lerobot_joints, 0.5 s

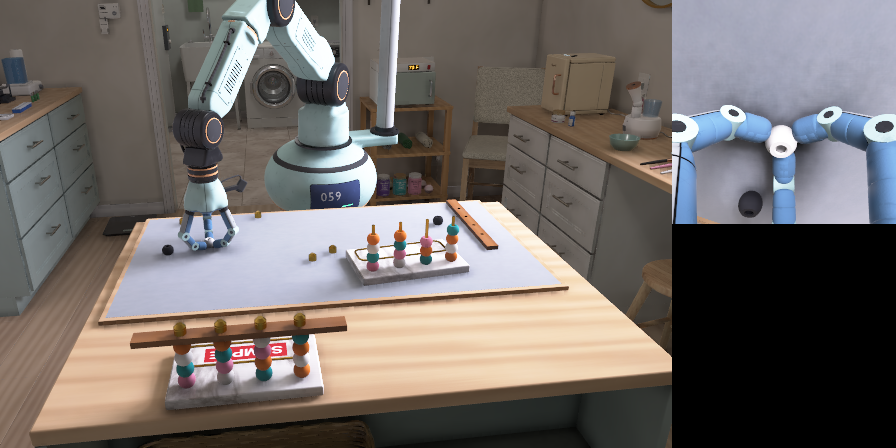R joints 41 45 88 4 43 -41, 422 -378 10, 1 -1 -100, 100 -6 1, 19, tips 0 -19 132, 14 7 132, -15 9 132. Torso joints 317. Base. Camera 1562 -448 516, -88 27 -38, 30 95 -1
{"j1.pos": 41.3, "j2.pos": 45.1, "j3.pos": 88.0, "j4.pos": 4.2, "j5.pos": 43.2, "j6.pos": -40.9, "grip.pos": 13, "thumb_x.pos": 0.0, "thumb_y.pos": -19.2, "thumb_z.pos": 131.8, "index_x.pos": 13.9, "index_y.pos": 7.2, "index_z.pos": 131.9, "middle_x.pos": -15.1, "middle_y.pos": 8.7, "middle_z.pos": 132.3, "t1.pos": 316.9, "forward.pos": 0.0, "left.pos": 0.0, "turn_left.pos": 0.0}

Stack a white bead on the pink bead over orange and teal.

{"j1.pos": 39.3, "j2.pos": 42.3, "j3.pos": 88.4, "j4.pos": 3.8, "j5.pos": 45.5, "j6.pos": -38.5, "grip.pos": 3, "thumb_x.pos": 0.0, "thumb_y.pos": -17.6, "thumb_z.pos": 130.9, "index_x.pos": 11.1, "index_y.pos": 6.0, "index_z.pos": 130.1, "middle_x.pos": -12.4, "middle_y.pos": 6.8, "middle_z.pos": 130.7, "t1.pos": 317.0, "forward.pos": 0.0, "left.pos": 0.2, "turn_left.pos": 0.0}
